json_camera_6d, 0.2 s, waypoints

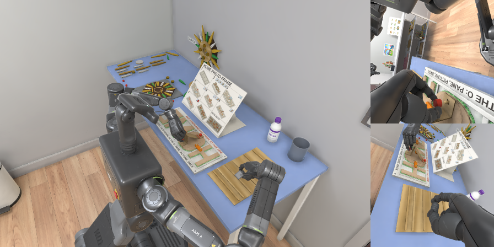R 263 243 1034, 0 75 66, -10 -66 75, 0, tips 33 78 94, 29 109 121, 5 40 64, -10 38 59, -22 38 55. L -19 88 1415, 51 64 58, -3 -66 75, 4, tips 16 -33 124, 17 -58 126, 6 -45 63, -10 -43 56, -22 -42 51. Base. Camera 1068, 0 -75 -66
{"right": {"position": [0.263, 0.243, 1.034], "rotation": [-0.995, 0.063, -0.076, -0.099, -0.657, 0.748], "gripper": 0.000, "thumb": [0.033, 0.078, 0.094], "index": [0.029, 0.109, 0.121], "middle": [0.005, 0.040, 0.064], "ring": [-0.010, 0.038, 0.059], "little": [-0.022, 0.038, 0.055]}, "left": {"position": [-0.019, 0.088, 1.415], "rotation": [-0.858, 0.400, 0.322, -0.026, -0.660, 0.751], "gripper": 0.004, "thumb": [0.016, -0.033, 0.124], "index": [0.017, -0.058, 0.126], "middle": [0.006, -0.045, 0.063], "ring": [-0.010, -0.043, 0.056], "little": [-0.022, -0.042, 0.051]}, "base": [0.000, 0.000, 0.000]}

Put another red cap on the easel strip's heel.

{"right": {"position": [0.263, 0.243, 1.034], "rotation": [-0.995, 0.064, -0.075, -0.099, -0.656, 0.748], "gripper": 0.000, "thumb": [0.033, 0.078, 0.094], "index": [0.029, 0.109, 0.122], "middle": [0.005, 0.040, 0.064], "ring": [-0.010, 0.037, 0.059], "little": [-0.022, 0.038, 0.055]}, "left": {"position": [-0.018, 0.091, 1.417], "rotation": [-0.838, 0.425, 0.344, -0.026, -0.659, 0.752], "gripper": 0.000, "thumb": [0.019, -0.049, 0.119], "index": [0.019, -0.042, 0.120], "middle": [0.006, -0.045, 0.063], "ring": [-0.010, -0.044, 0.055], "little": [-0.021, -0.041, 0.052]}, "base": [0.000, 0.000, 0.000]}
